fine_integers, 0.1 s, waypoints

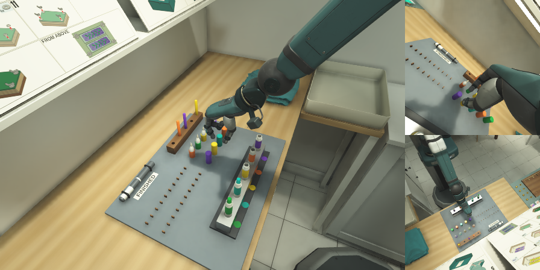R 638 29 936, 3 0 -100, 100 2 3, 11, tips 15 29 125, 15 65 126, 7 44 74. Camera 434 451 1383, 38 -62 -68, -87 -49 -4
63771,2901,93642,21881,22291,369,1069,1504,2868,12465,1534,6514,12564,667,4360,7396

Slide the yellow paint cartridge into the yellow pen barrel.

69588,-2780,93696,22736,21252,399,1150,1503,2839,12469,1531,6506,12560,664,4354,7400
